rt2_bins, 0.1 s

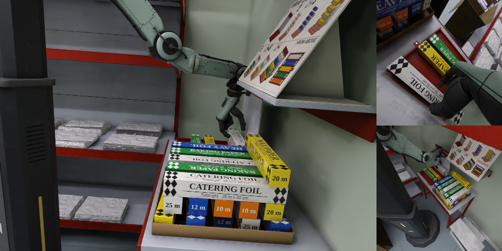R 660 -264 906, 47 -29 -83, -51 68 -53, 33, tips 19 21 148, 19 93 150, 8 53 77, -13 51 69. Base. Camera -382 -790 1210, 77 59 -25, 62 -78 7

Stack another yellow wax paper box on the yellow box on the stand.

0 123 132 131 128 129 122 180 128 128 128 128 128 128 128 128 130 128 128 129 128 128 128
